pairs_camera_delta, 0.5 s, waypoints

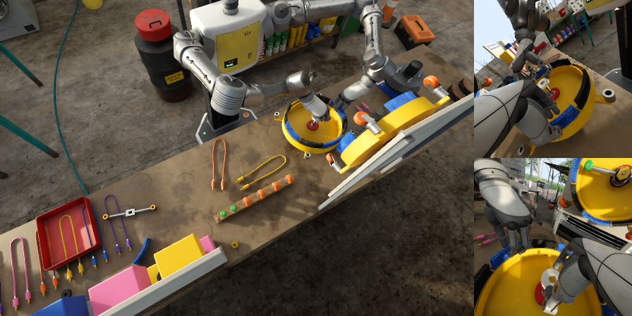R 381 -196 1090, 23 24 94, 69 65 -33, 23, tips 15 23 122, 17 76 124, 7 48 71, -11 45 63. L 498 -250 1129, -4 46 89, 87 -42 26, 22, tips 15 -30 134, 26 -67 135, 6 -68 135, -11 -46 63. Base. Camera 1024, 0 -44 -90

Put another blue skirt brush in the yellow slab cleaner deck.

R: position x=+0 y=+0 z=+1 rotation rx=+0.0 ry=-0.1 rz=+0.1 grip=-15 thumb thumb_x=+1 thumb_y=+5 thumb_z=-1 index index_x=+1 index_y=-6 index_z=-2 middle middle_x=+0 middle_y=+0 middle_z=+0 ring ring_x=+0 ring_y=+0 ring_z=+0 | L: position x=-2 y=-14 z=-31 rotation rx=+0.4 ry=-5.6 rz=-13.3 grip=+15 thumb thumb_x=-2 thumb_y=+7 thumb_z=+0 index index_x=+0 index_y=-10 index_z=+0 middle middle_x=+0 middle_y=-9 middle_z=+0 ring ring_x=+0 ring_y=+2 ring_z=+9 | base forward=+0 left=+0 turn_left=+0.0
